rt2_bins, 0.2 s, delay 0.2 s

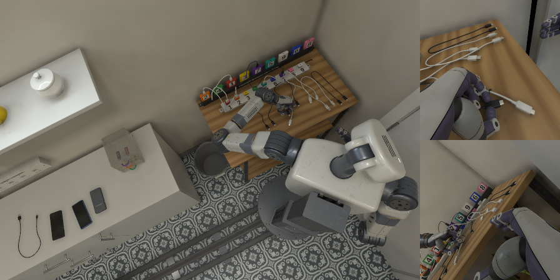R 346 -30 842, -3 100 2, 100 3 1, 96, tips 15 -12 123, 21 106 124, 4 106 125, -13 107 122, -28 104 102. L 399 250 832, -26 -36 -90, -81 58 0, 2, tips 17 -35 106, 18 -59 108, 6 -44 64, -9 -41 57, -21 -41 52. Base. Camera -270 212 2256, 23 25 -94, 42 -90 -13

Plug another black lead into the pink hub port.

0 128 128 128 128 128 128 0 128 128 128 128 128 128 128 128 128 128 128 128 128 128 128 132 108 127 128 128 141 255 128 128 128 128 128 128 128 128 129 128 128 128 128 127 128 128 128 128
